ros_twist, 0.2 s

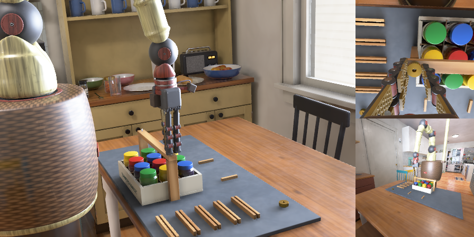R 414 -20 189, 0 0 -100, -27 96 0, 24. Camera 224 -1235 608, 17 95 -26, 98 -20 -7

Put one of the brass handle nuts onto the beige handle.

twist: {linear: {x: 0.001, y: 0.001, z: 0.000}, angular: {x: 0.00, y: 0.00, z: -0.25}}
gripper: {position: 0.035}
